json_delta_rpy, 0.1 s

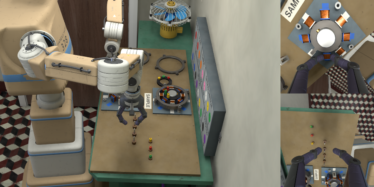R 342 -272 986, 0 0 -100, -99 14 0, 30, tips 0 -23 146, 0 23 146. L 296 76 884, 1 -1 -100, -79 -61 0, 14, tips 0 15 145, 0 -16 146. Base. Camera 221 -1295 2049, 11 74 -66, 99 -12 3

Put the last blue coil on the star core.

{"right": {"grip": 0.24}, "left": {"position": {"x": -0.1, "y": 0.3, "z": -0.1}, "grip": 0.00, "thumb": {"thumb_x": 0.0, "thumb_y": 21.3, "thumb_z": 11.5}, "index": {"index_x": 0.0, "index_y": -30.6, "index_z": 19.0}}}
